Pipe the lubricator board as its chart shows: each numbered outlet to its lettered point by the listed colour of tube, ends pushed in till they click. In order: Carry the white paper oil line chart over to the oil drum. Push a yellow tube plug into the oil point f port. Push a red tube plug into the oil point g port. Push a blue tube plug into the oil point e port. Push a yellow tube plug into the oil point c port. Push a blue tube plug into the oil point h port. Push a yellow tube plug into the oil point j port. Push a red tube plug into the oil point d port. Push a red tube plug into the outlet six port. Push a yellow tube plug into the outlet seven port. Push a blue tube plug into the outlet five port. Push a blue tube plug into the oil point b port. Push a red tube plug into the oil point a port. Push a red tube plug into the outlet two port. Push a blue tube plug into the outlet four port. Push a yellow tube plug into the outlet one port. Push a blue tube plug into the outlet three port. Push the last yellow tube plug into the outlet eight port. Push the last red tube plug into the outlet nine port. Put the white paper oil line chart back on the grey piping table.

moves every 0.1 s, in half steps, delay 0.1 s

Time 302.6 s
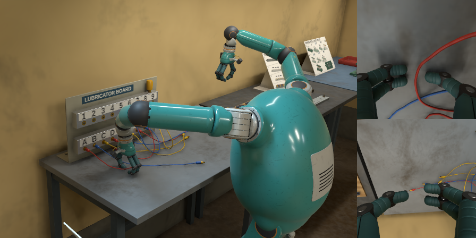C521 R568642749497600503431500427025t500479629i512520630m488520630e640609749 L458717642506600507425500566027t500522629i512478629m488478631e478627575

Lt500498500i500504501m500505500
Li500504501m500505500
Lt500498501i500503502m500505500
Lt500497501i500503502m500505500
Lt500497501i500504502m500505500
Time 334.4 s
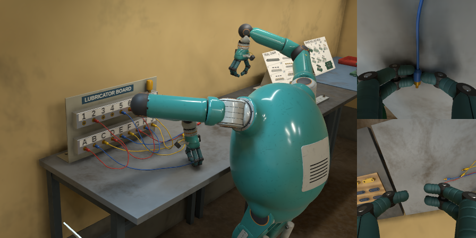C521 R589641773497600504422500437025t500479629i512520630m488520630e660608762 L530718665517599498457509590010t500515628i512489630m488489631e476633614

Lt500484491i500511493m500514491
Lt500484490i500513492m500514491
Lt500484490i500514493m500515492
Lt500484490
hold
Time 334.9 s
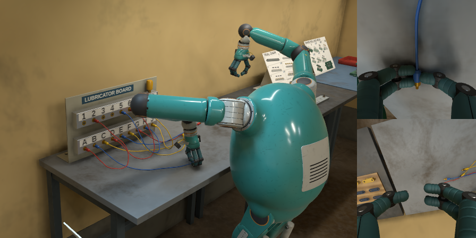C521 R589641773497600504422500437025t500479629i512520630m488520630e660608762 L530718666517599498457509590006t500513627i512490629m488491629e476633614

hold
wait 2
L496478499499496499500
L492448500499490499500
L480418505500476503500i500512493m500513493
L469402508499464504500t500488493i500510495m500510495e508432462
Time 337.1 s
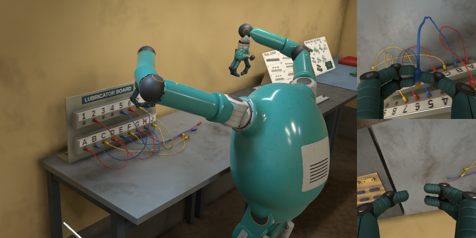C521 R589641772497600504422500437025t500479629i512520630m488520630e660608762 L471652664496599516410503457005t500513628i512490630m488491630e486607583

L416562548497454506500
L427576546499464504500e481516561
L443580539500476503500
L466554525500488503500
hold
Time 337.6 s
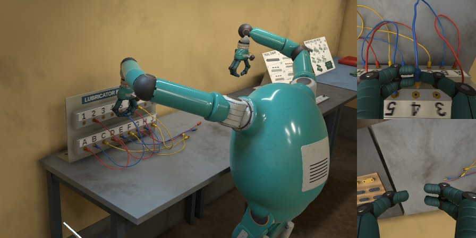C521 R589641773497600504422500437025t500479629i512520630m488520630e660608762 L449669675489599511433501426005t500513629i512490630m488491631e480611599

Lt500483487i500514492m500514492
L503500500500500500500t500486490i500511494m500512494
Lm500511494
Lm500511495
L499502504500502500500
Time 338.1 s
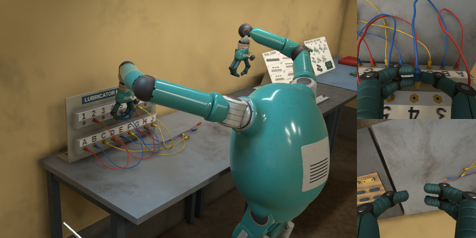C521 R589641773497600504422500437025t500479629i512520630m488520630e660608762 L447671676488599510434500425005t500513629i512490630m488491631e479612600

L488504514497510497500
L477504525494516494500
L474504528494512494500
L477502525497506497500
L483502517
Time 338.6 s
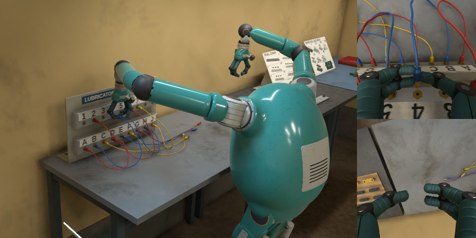C521 R589641773497600504422500437025t500479629i512520630m488520630e660608762 L443672681492599508428500430005t500513629i512490630m488491631e478614608

L489500511
L489500508
L489500511
L493500510t500485489i500512493
L494500506t500483487i500513492m500513493
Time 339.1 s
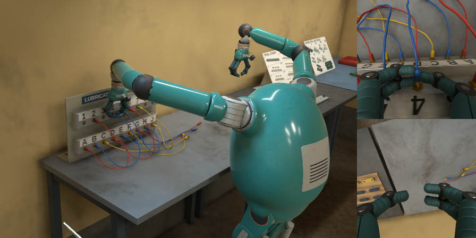C521 R589641772497600504422500437025t500479629i512520630m488520630e660608762 L440672684493599508428500431005t500513629i512490630m488491631e478615613

Lt500482486i500515491m500514492
Lt500481485m500515491
hold
L497500506
L494500508
L490498513
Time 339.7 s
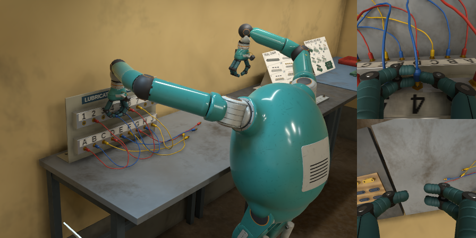C521 R589641772497600504422500437025t500479629i512520630m488520630e660608762 L439672684492599508428500431005t500513629i512490630m488491631e478615614

L484498515
L481498518
hold
Lt500482487m500517489
L487498513
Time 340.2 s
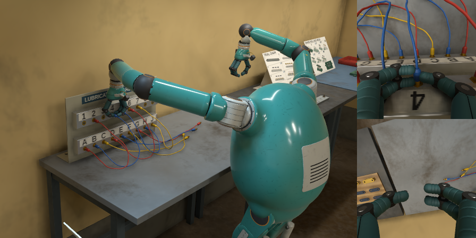C521 R589641772497600504422500437025t500479629i512520630m488520630e660608762 L438672685493599507428500431005t500513629i512490630m488491631e478616617

hold
L489498511
L499498504
L507500496
L509500494
Lt500483488m500515490
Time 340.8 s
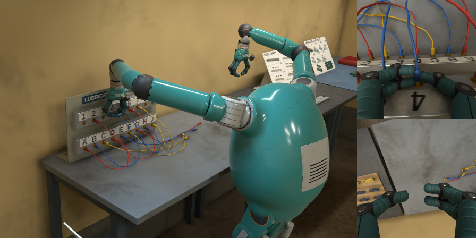C521 R588641773497600504422500437025t500479629i512520630m488520630e660608762 L438672685492599508428500431005t500513629i512490630m488491631e478616615

Lt500481487i500516491m500517490
Li500516490m500517489
hold
L503500500t500486490i500510493m500511492
L500500500t500497497i500500498m500500497
L500500500t500505501i500492500m500491500
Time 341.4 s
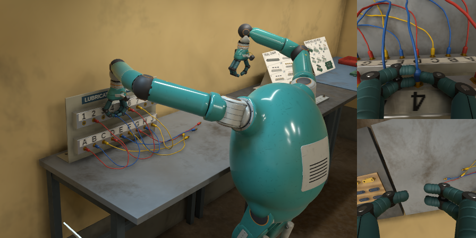C521 R588641773497600504422500437025t500479629i512520630m488520630e660608762 L439672685492599508428500431005t500513629i512491630m488492631e478616615

Lt500507501i500491500m500490500
Lt500507501i500492500m500491500
Lt500503500i500497500m500496500
L503496497t500502500i500498501m500497501
L517482486500502500500m500497501e503482477
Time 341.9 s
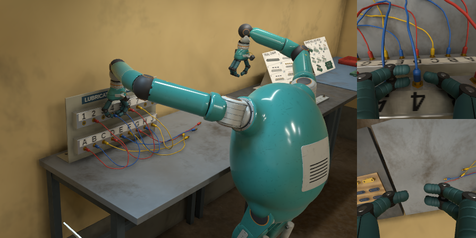C521 R589641773497600504422500437025t500479629i512520630m488520630e660608762 L439672685492599508428500431022t500520630i512481630m488482630e478616614

L532464472500504500500i500499500
L542436462500510500500m500499500
L544414465501520501500
L551416495500532500500
L557430531500542500500
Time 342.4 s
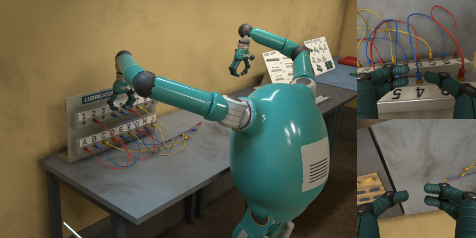C521 R589641772497600504422500437025t500479629i512520630m488520630e660609762 L447659678492599510422500437024t500521630i512480630m488480631e480609604

L573454558500544500500e507478533
L584478566500542500500
L591492571501540499500
L589500569500536497500
L589502569501534499500e508492560
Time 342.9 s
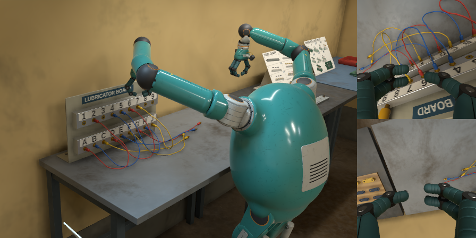C521 R589641773497600504422500437025t500479629i512520630m488520630e660609762 L470648694496599513403500475024t500521630i512480630m488480631e481605616

L592502569501534499500e512490561
L591506568500532500500e513496568
L589512569500532500500e516502571
L589518569501534499500e519506574
L587522566501534499500e521508571
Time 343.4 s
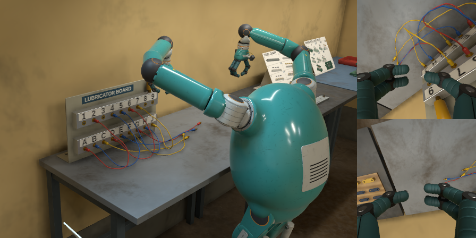C521 R589641773497600504422500437025t500479629i512520630m488520630e660608762 L496650714501599513400500507024t500521630i512480630m488480631e486604635

L585536565501536499500e524516574
L581544564501536499500e526520570
L573560555501534499500
L560582545501532499500
L539594529503526500500
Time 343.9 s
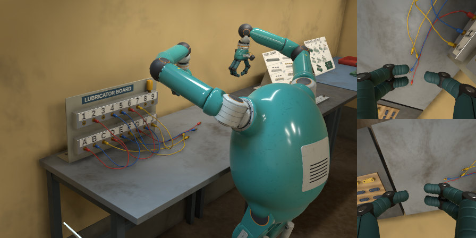C521 R589642773497600504422500437025t500479629i512520630m488520630e660609762 L518663730506599512408500539024t500521630i512480630m488480631e492611654

L518608513503520500500e498554518
L507614504501518499500e494556508
L503614500501516499500e494560506
L500616500501512499500e494564506
L500606500501510499500e499558504
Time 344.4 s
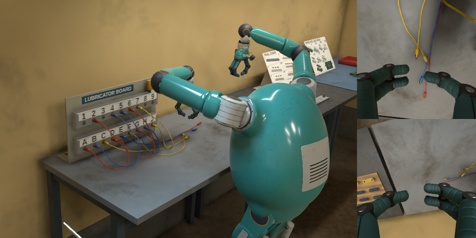C521 R589641773497600504422500437025t500479629i512520630m488520630e660609762 L522693733508599512417500556024t500521630i512480630m488480631e491628658

L499566499501506499500
L500518500
hold
hold
L503532500500498500500
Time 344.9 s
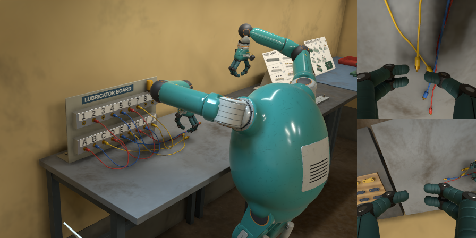C521 R589641773497600504422500437025t500479629i512520630m488520630e660608762 L522705733509599512419500559024t500521630i512480630m488480631e491632658

L504562499
L504560499500498500500
L503538500
L500526500
L500518500
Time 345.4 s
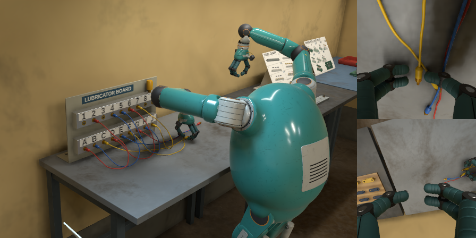C521 R589641773497600504422500437025t500479629i512520630m488520630e660608762 L522717734509599512418500557024t500521629i512480630m488480631e492639659

L500514497
hold
hold
hold
Lt500502503i500499502
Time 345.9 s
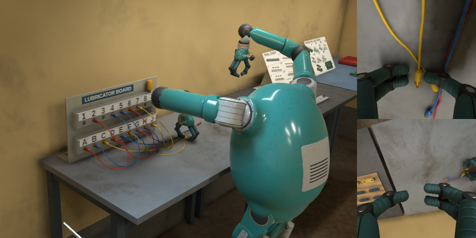C521 R589642773497600504422500437025t500479629i512520630m488520630e660608762 L522717734508599513418499557023t500520628i512480630m488480631e492640659

Lt500498503i500503502m500504500
Lt500497502i500504501m500505500
L499512493t500502502i500504501m500505500
Lt500503501i500505500m500505500
Li500504501m500505500
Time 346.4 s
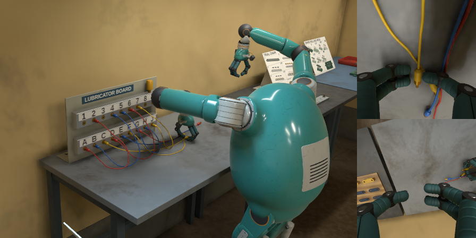C521 R589642773497600504422500437025t500479629i512520630m488520630e660609762 L522717734508599513418499557018t500518628i512484630m488484631e492640659

Li500504501m500505500
Li500504501m500505500
Li500504501m500505500
Li500504501m500505500
Li500504501m500505500
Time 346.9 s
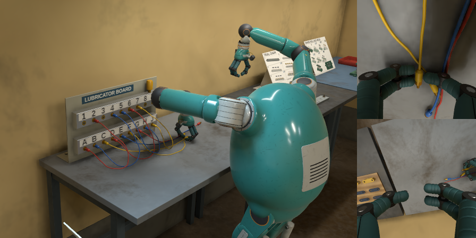C521 R589641773497600504422500437025t500479629i512520630m488520630e660608762 L522717733509599513418500558011t500520627i512491630m488492631e492640659

Li500504501m500505500
Li500504501m500501499
Lt500492499i500504498m500506496
Lt500484494i500509494m500511492
Lt500479489i500514490m500516489
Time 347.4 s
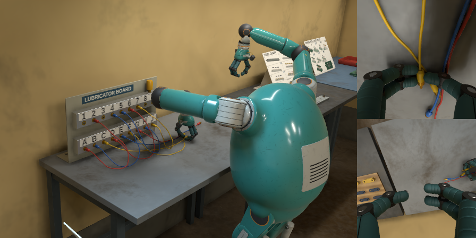C521 R589641772497600504422500437025t500479629i512520630m488520630e660608762 L522717733508599513418499558008t500520627i512495630m488495630e492640659

Li500514491
Lt500480489m500517489
Li500515491
hold
hold
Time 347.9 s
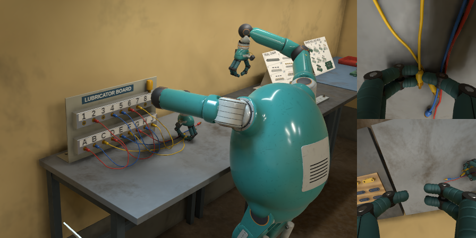C521 R589641773497600504422500437025t500479629i512520630m488520630e660608762 L522717734508599513418499558005t500517628i512495630m488495631e492640659

hold
hold
L503488486497498500500e494484494
L509460475497496500500e487466487
L521434455499492501500m500518489e479452470
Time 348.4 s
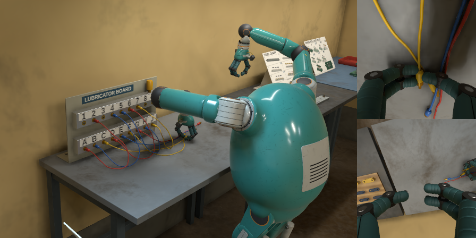C521 R589642773497600504422500437025t500479629i512520630m488520630e660609762 L523715732508599512418500557005t500517629i512495631m488495631e491636657

L532428430497488500500t500483491i500513492m500515491e475446457
L538434413497486500500m500516491e474446453
L540444406496484501500t500481488i500515490m500517489e477452453
L533448404496482501500t500479486i500517488m500519487e481456452
L524442404496482501500i500518488m500520487
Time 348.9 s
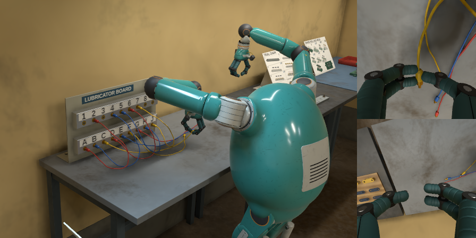C521 R589641773497600504422500437025t500479629i512520630m488520630e660609762 L532698711505599512411499546005t500516630i512495631m488495632e484622645

L511438403496480499500
L497432405497480500500t500478485
L486430411497480500500
L477428413497480500500
L469426416497480500500
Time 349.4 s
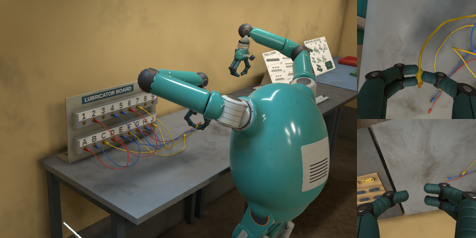C521 R589641773497600504422500437025t500479629i512520630m488520630e660609762 L532679686503599512404499529004t500516630i512495632m488495633e480610622

L463424419497480500500e508460384
L459424423497480500500e515466380
L455424424497480500500e522478382
L450428426499480499500e530492385
L446428424499478499500e537498389
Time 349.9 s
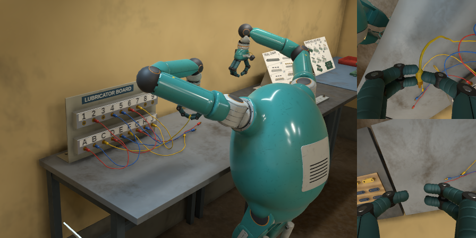C521 R589641773497600504422500437025t500479629i512520630m488520630e660608762 L521659664500599512401499510004t500516630i512495632m488495633e485603589

L442436423497478500500e538508396
L436440423497478500500
L432448421499478499500
L428458420499478499500
L422472422499476501500
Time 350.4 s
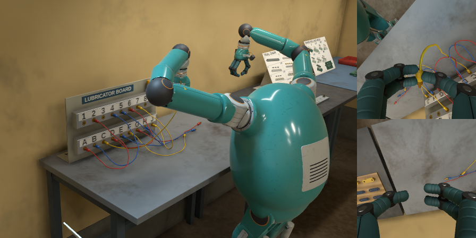C521 R589641773497600504422500437025t500479629i512520630m488520630e660609762 L504643642499599512401500489004t500516630i512495632m488495633e497607563

L416484422499476501500
L412500426499476501500
L406512432499476501500
L402522448500474500500
L396530464500474500500e500506497
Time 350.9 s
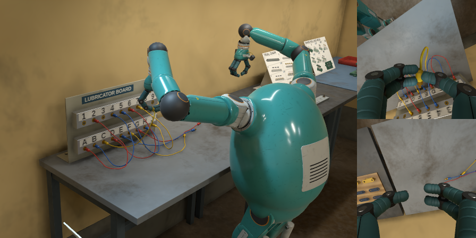C521 R589641773497600504422500437025t500479629i512520630m488520630e660609762 L483642624497599511405500469004t500516630i512495632m488495633e506611552

L391536488500472503500
L391536511501472504500
L396538531500472503500
L402538548501474504500
L408540564501476504500
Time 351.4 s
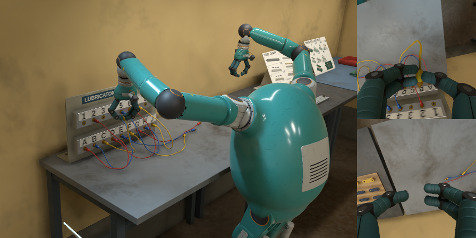C521 R589641773497600504422500437025t500479629i512520630m488520630e660608762 L452652623494599511417501444004t500516630i512495632m488495633e498610561

L413542571501476504500
L415546574501476504500
L418550571503478503500
L425562567503484503500
L435570557501488504500e468514573
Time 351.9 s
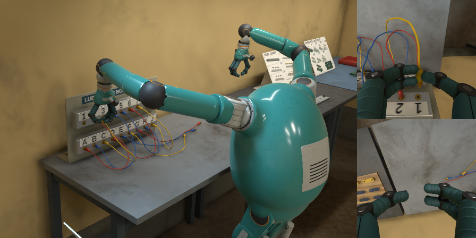C521 R589641773497600504422500437025t500479629i512520630m488520630e660608762 L431662639490599510430501429004t500516630i512495632m488495633e486611578

L463546533501492504500e481506546
L488514514e494502514
Lt500479486e499504499
Lt500482489i500515490m500517489
Lt500483490i500514491m500516490
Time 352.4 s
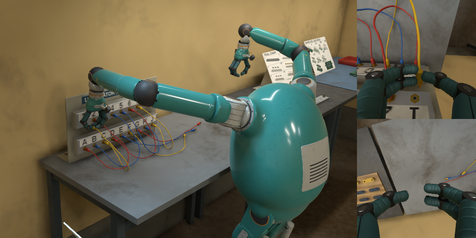C521 R589641773497600504422500437025t500479629i512520630m488520630e660609762 L422672647488599511434500425004t500516630i512495632m488495633e482613588

hold
hold
hold
hold
L487502515497512497500
L475502529494522494500
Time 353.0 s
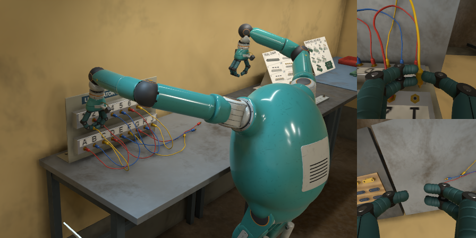C521 R589641773497600504422500437025t500479629i512520630m488520630e660609762 L422672647488599511434500425004t500516631i512495632m488495633e481614590

L474502534496518496500
L478500527499508499500
L486500514
L489500508
L487500510
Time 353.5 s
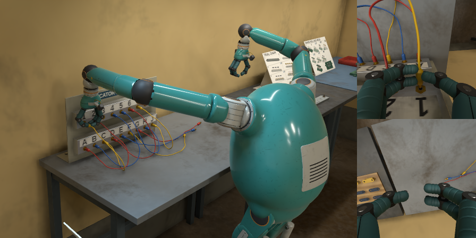C521 R589641773497600504422500437025t500479629i512520630m488520630e660609762 L416672654492599509426500433004t500516631i512495632m488495633e478616601

L487500513
L490500510t500481487i500516489m500518488
Lt500479486i500517488m500519487
L494500506t500477484i500519486m500521485
hold
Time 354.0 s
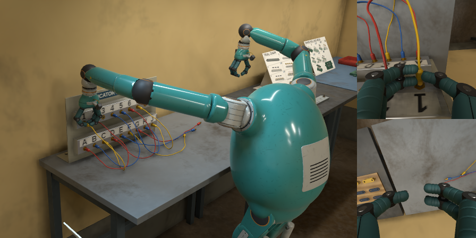C521 R589641772497600504422500437025t500479629i512520630m488520630e660609762 L415672655492599509426500433004t500516631i512495633m488495633e478616604

hold
L490500510
L486500514
L481498518
L478498521
hold
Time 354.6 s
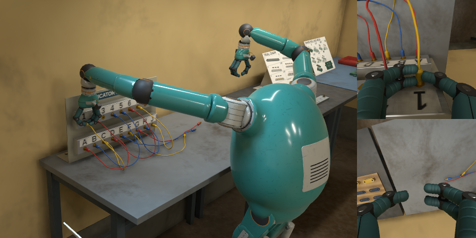C521 R589641772497600504422500437025t500479629i512520630m488520630e660609762 L414672656492599509426500433004t500516631i512494633m488495633e477617607

hold
hold
L484500515
L483500517
L480502519
L477502522
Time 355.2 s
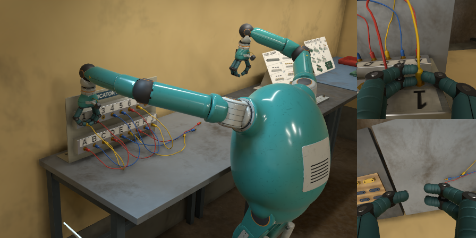C521 R589641772497600504422500437025t500479629i512520630m488520630e660609762 L413672656493599508426500432004t500516631i512494633m488495633e477618608

L477500522
L477496522
L477498522
L477500522503502503500
hold
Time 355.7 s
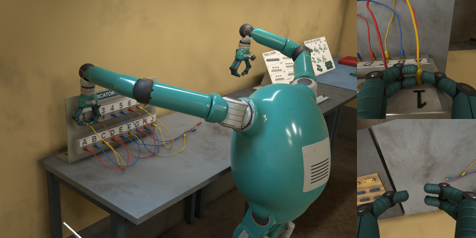C521 R590641772497600504422500437025t500479629i512520630m488520630e660609762 L413672656493599508426500432004t500515631i512494633m488494633e477618609

hold
L491500508
L506502497
L509502494
hold
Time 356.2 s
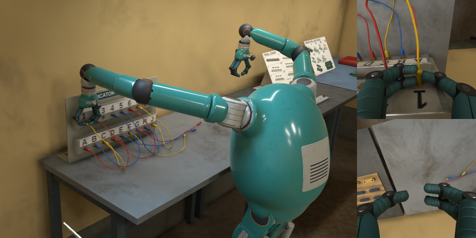C521 R588641773497600504422500438025t500479629i512520630m488520630e660609762 L414672656491599509426500433004t500516631i512494633m488495633e477617604

hold
L501500501t500478484m500520485e501494510
L500502503t500483489i500512490m500513490
Lt500494496i500499496m500498496
Lt500503500i500489498m500488498
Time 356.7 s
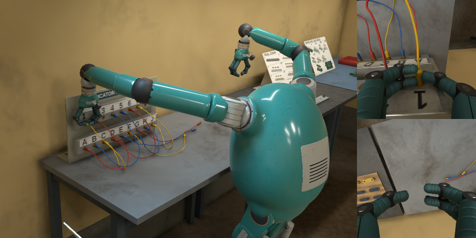C521 R589641773497600504422500437025t500479629i512520630m488520630e660608762 L414672656492599509426500433004t500516631i512494633m488495633e478616605

Lt500504500i500488498m500487498
L501498501t500505500i500489499m500488499
Lt500504499i500495500m500495500
Lt500501499i500499500
Lm500499501
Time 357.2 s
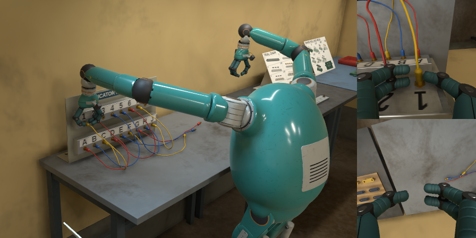C521 R589641773497600504422500437025t500479629i512520630m488520630e660608762 L414672656492599509426500433022t500520630i512481630m488482630e478616605

Lt500499500
Lt500501501i500499501m500497501
L516488493500502500500t500501501
L536472485500504500500t500501500m500497501
L560456492500508500500i500499500m500499500
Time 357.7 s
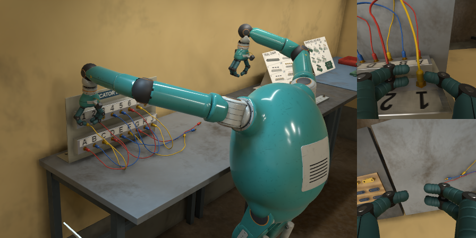C521 R589641773497600504422500437025t500479629i512520630m488520630e660608762 L417669654492599509425500434024t500521630i512481631m488479631e479614600

L579444510500516500500m500501500
L584442535500522500500
L581446552499524499500
L578450563499526499500
L574454570500528500500e501476533
